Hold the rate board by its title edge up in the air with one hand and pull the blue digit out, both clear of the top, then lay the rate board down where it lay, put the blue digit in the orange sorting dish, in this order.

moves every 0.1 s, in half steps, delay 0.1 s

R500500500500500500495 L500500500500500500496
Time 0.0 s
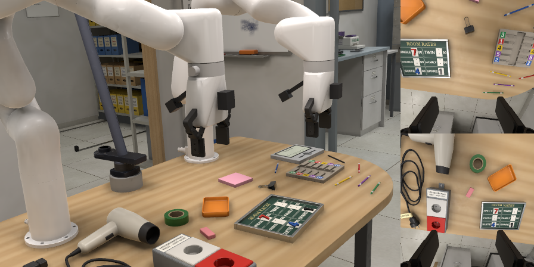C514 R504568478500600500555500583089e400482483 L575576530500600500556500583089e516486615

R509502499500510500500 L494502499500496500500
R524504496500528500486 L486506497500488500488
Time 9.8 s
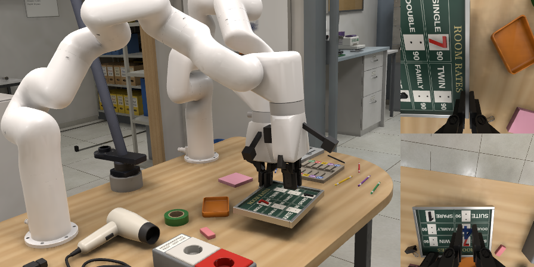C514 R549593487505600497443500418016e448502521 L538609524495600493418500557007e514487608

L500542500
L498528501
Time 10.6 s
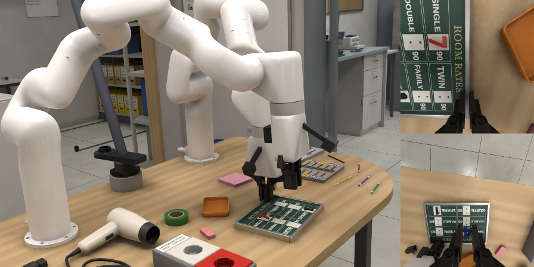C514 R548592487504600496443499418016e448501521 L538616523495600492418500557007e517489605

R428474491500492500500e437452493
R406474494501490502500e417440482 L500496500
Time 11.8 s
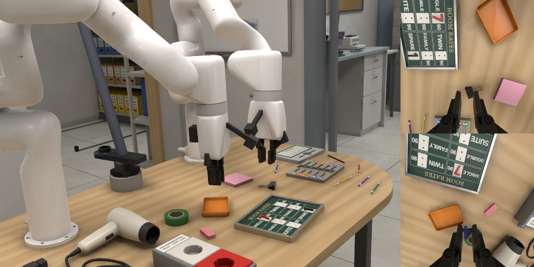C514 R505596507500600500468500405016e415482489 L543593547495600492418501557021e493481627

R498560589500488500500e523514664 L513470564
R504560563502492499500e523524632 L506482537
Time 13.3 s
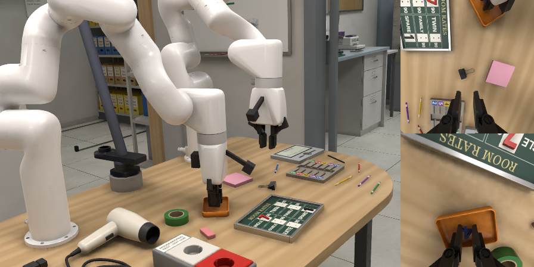C514 R505616520500600500475500403016e424489521 L545589556495600493418500557021e486481632

hold
hold
R500500500500500500510
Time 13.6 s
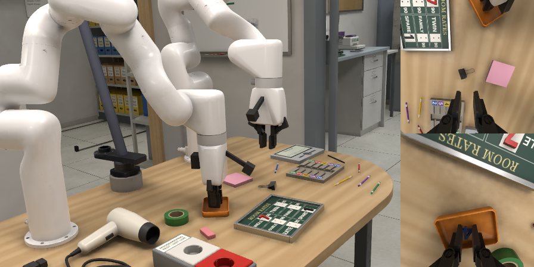C514 R504616520500600500475500403016e424489521 L545589556495600493418500557021e486481632

hold
hold
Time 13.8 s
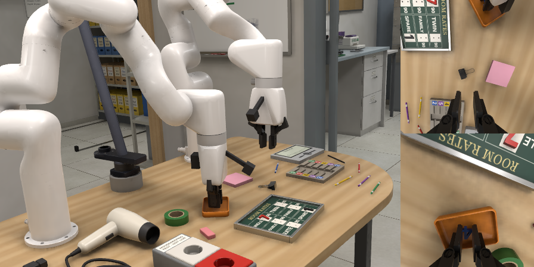C514 R504616520500600500475500403021e424489521 L545589556495600493418500557021e486481632

hold
R501492502
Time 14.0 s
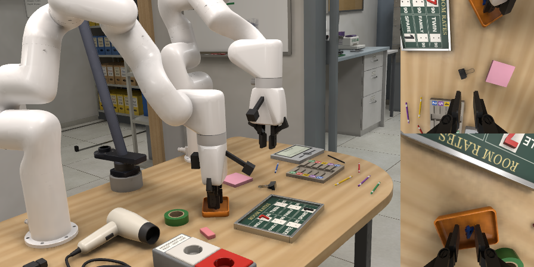C514 R504616520500600500475500403026e424489521 L545589556495600493418500557021e486481632

R501472502
R503444501
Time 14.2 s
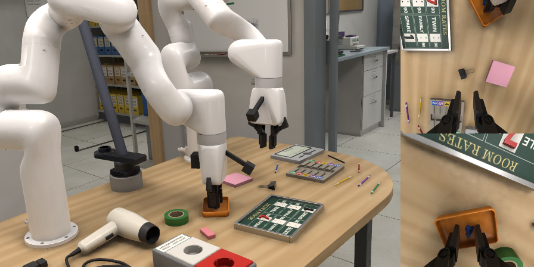C514 R505614520500600500475500403026e423488520 L545589556495600493418500557021e486481632

R502420499
R500410500
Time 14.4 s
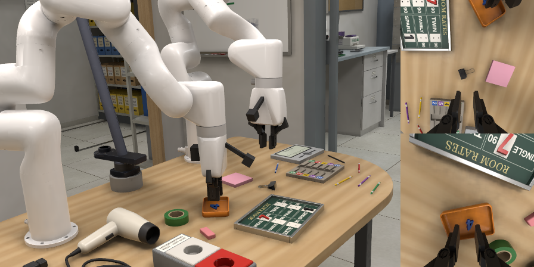C514 R505607520500600500475500403026e419485513 L545589556495600493418500557021e486481632

R499422498
R498446497
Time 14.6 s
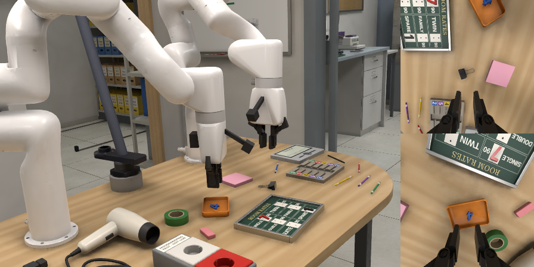C514 R505600521501600501475501403026e417483507 L545589556495600493418500557021e486481632

R499472498
hold
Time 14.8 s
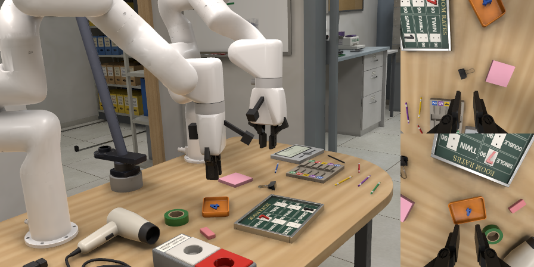C514 R505595520501600500474500403026e416482496 L545589556495600493418500557021e486481632

hold
R500500500
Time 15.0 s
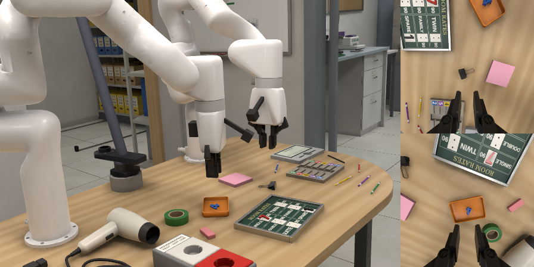C514 R505595520500600500475500403026e416482496 L545589556495600493418500557021e486481632

hold
hold
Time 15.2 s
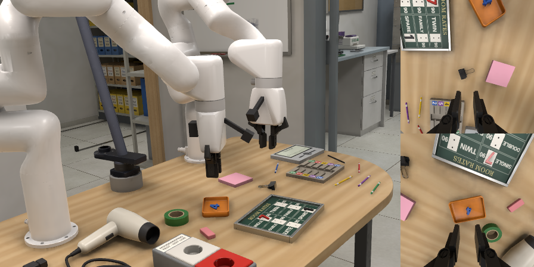C514 R505595520500600500475500403026e416482496 L545589556495600493418500557021e486481632

hold
hold
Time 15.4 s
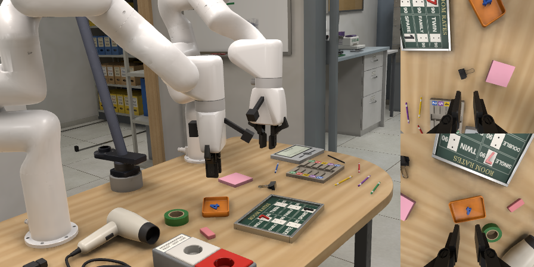C514 R505595520500600500475500403026e416482496 L545589556495600493418500557021e486481632

hold
hold
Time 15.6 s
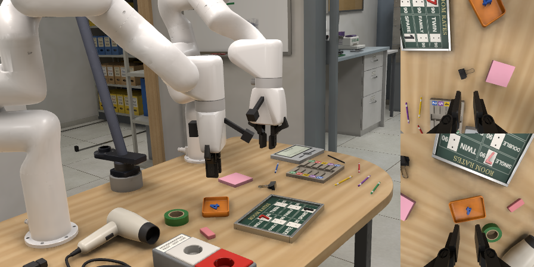C514 R505595520500600500475500403026e416482496 L545589556495600493418500557021e486481632

done
